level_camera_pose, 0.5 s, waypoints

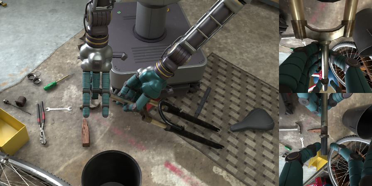R -125 992 848, -7 99 -16, 13 -15 -98, 32, tips 0 -31 232, 37 162 209, 0 29 234, -37 164 207. L 20 1098 854, -56 81 -14, 9 -11 -99, 0, tips 0 14 231, 37 -5 234, 0 -9 234, -37 -9 234. Camera 1402, 5 76 65, 100 -7 0
R469748462493599484513485402032t500500500i500500500m500500500r500500500 L505775463444581486509489401000t500500500i500500500m500500500r500500500

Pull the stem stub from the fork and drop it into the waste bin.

R469748462493599484513485402023t500501500i500502499m500492500 L505774463444581486509489401000t500485493i500508496m500508497r500507496
